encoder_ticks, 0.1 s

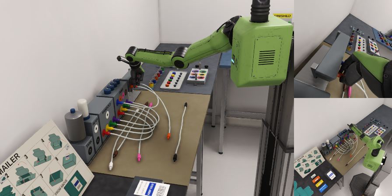R joints 46 36 43 -90 90, 539 -570 983, 16 17 -97, -40 -89 -22, 6, tips 12 36 124, 23 57 126, 5 57 125, -10 43 56. Torso joints 829. Base. Camera 478 1152 1720, 0 -90 -43, -100 3 -6
2566,2458,2537,1028,3066,6,12,36,124,23,57,126,5,57,125,-10,43,56,829,0,0,2048

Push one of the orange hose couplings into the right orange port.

2595,2452,2499,1060,3066,0,23,85,90,18,27,110,4,31,109,-10,43,56,829,0,0,2047
